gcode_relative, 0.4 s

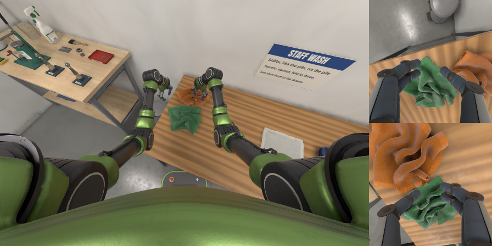R 682 -106 949, 0 -1 -100, -54 -84 1, 39, tips 0 -29 146, 12 27 146, -12 28 146. L 682 132 950, 0 0 -100, 74 -67 0, 38, tips 0 28 145, 12 -27 147, -12 -27 147. Base. Head 0 63. Camera 99 0 1663, 45 0 -89, 0 -100 0

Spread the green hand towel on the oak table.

T1 G91 G1 X-17.1 Y1.7 Z-23.1 A-0.3 B0.5 C8.8 S32.5
T1 M100 (thumb) 0.0 2.6 -0.5
T1 M100 (index) 0.0 -2.4 0.0
T1 M100 (middle) 0.0 -2.0 0.1
T2 G91 G1 X-15.8 Y-15.3 Z-17.8 A0.2 B0.5 C-13.9 S32.7
T2 M100 (thumb) 0.0 -2.8 -0.5
T2 M100 (index) 0.0 2.5 -0.7
T2 M100 (middle) 0.0 1.4 -0.5
